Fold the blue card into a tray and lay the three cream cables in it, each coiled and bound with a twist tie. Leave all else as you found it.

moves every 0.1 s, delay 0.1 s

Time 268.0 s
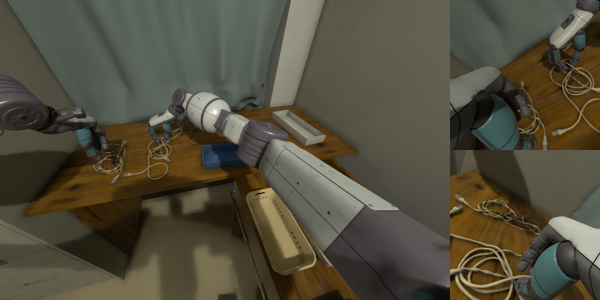C540 R416616412483598499402483495012t522541653i530572655m506574655e525565334 L389586351500600500532500405034t521469653i530415655m506415655e333554232 E491540

Rt500505500i500493500m500494500
Rt500505499i500493499m500494499
Rt499506500i500493499m500494500
Rt499507499m500494499
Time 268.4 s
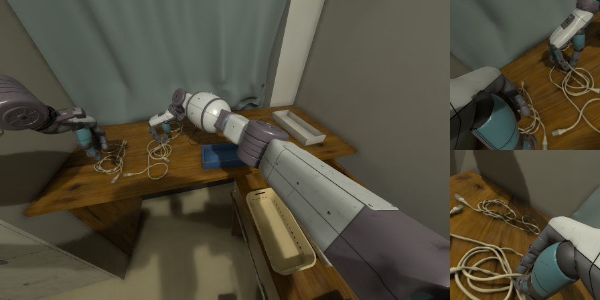C540 R416616412483598499402483495003t522544654i530566655m506569655e525565334 L389586351500600500532500405034t521469653i530415655m506415655e333554232 E491540

Rt499502499i500496499m500494499
Rt500508498i500494498m500497499
Rt501518495i499488496m501495498
Rt502527491i499483493m501493496
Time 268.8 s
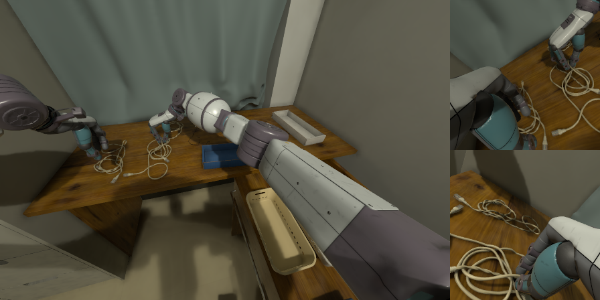C540 R416616412483598499402483495000t522544654i530564655m505565655e525565334 L389586351500600500532500405034t521469653i530415655m506415655e333554232 E491540

Rt502528489i498481492m501492495
Rt502527489
Rt502526490
Rm500495498
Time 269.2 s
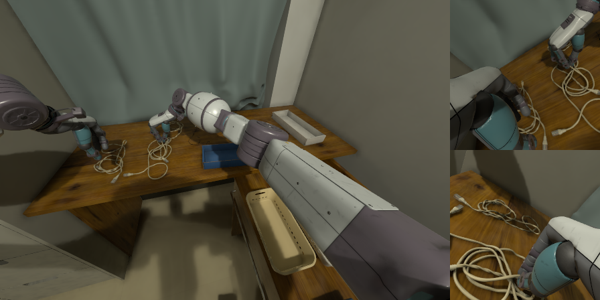C540 R416616412483598499402483495000t520549653i525563655m506562653e525565334 L389586351500600500532500405034t521469653i530415655m506415655e333554232 E491540

hold
hold
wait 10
R500499500
hold
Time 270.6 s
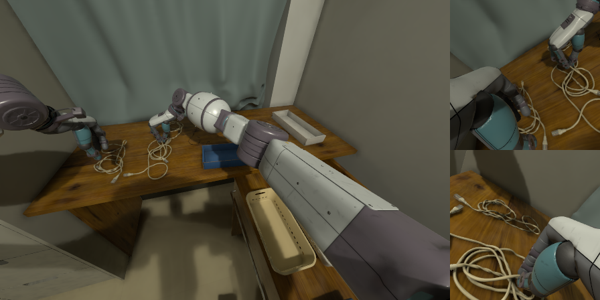C540 R416616412483598499402483495000t520549653i525563655m506562653e525565334 L389586351500600500532500405034t521469653i530415655m506415655e333554232 E491540

hold
hold
R500490501e501491503
R499479502e501482504
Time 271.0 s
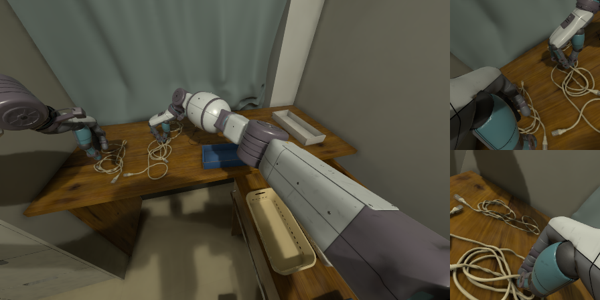C540 R416616412483598499402483495000t520549653i525563655m506562653e525565334 L389586351500600500532500405034t521469653i530415655m506415655e333554232 E491540

R499473502e500480505
R499474502
R499475502
R499474502e498482503
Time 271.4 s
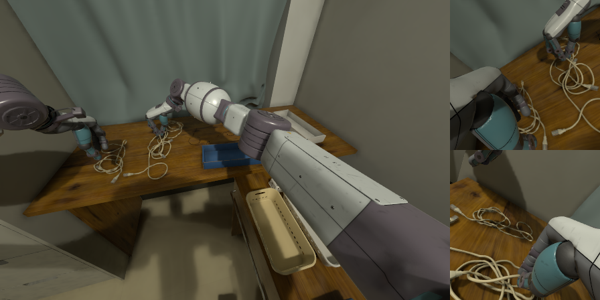C539 R416606413483598499402483495000t520549653i525563655m506561653e525558336 L389585351500600500532500405034t521469653i530415655m506415655e333554232 E491540

R499475502e497479503
R499473502e497476503
R498474501e496477502
R498474502e495480500
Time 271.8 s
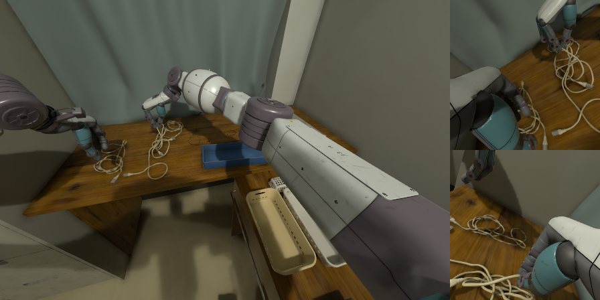C540 R415594414483598499402483495000t520549653i525563655m506561653e525550336 L389585351500600500532500405034t521469653i530415655m506415655e333554232 E491540

R499474502e495483500
R499476502
R500485501
hold
